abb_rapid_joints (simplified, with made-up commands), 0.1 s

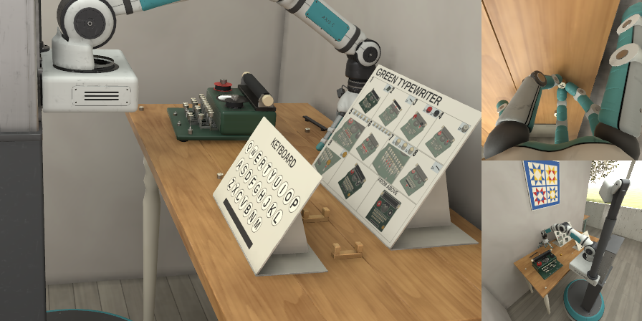R joints -3 64 60 0 57 55, 754 41 15, 0 0 -100, 61 -79 0, 11, tips 0 -13 146, 109 -35 133, 8 12 146, -8 12 146, -109 -35 133. Torso joints 669. Base. Camera -42 -1616 580, 27 91 -33, 96 -26 7
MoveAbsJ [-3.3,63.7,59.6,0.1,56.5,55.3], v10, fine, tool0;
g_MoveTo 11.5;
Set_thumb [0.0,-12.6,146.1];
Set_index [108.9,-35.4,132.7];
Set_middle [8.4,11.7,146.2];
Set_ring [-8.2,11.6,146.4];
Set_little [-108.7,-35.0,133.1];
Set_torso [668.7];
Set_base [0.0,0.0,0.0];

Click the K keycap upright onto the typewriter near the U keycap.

MoveAbsJ [-3.3,63.6,59.9,0.2,56.4,55.3], v20, fine, tool0;
g_MoveTo 0.0;
Set_thumb [0.0,-8.0,144.6];
Set_index [103.6,-34.0,137.1];
Set_middle [6.5,8.8,144.5];
Set_ring [-6.6,8.8,145.1];
Set_little [-105.1,-34.5,135.6];
